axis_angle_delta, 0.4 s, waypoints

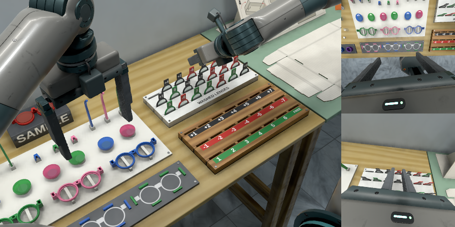R 702 -204 100, 73 -10 -68, -16 -99 -2, 26. L 511 247 264, 0 0 -100, 0 -100 0, 128. Base. Camera 49 437 771, 56 -45 -70, -66 -75 -5

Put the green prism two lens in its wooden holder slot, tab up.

right position: -2.1 -0.5 0.2; rotation: 0.41 0.34 -0.84 29.6
left position: 0.0 0.0 0.0; rotation: 0.95 -0.31 0.06 0.1
base: 0.0 0.0 0.0
